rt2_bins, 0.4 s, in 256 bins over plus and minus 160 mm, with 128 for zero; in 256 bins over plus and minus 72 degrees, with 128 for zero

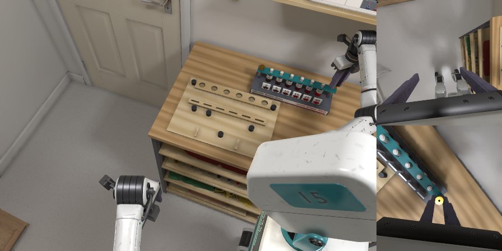R -26 -771 124, 0 0 -100, -75 -66 0, 23. L 432 86 307, 0 0 -100, 0 -100 0, 128. Base. Camera 247 234 1172, 19 -47 -86, -93 -38 0

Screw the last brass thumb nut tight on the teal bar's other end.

0 128 128 124 128 128 128 255 128 128 128 128 128 128 0 128 128 128
